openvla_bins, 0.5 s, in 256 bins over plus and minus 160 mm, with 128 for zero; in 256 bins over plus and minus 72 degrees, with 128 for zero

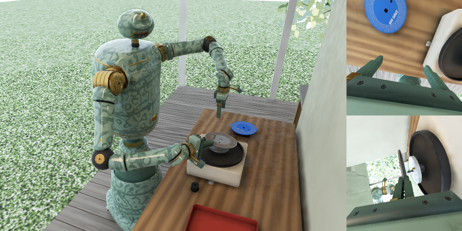R 168 127 1116, 78 -14 60, -14 91 39, 3. L 267 -26 1377, 0 87 50, -37 46 -80, 110. Base. Camera 837, 0 -87 -50

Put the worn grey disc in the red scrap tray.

121 163 52 126 145 154 0 128 128 128 128 128 128 255 128 128 128
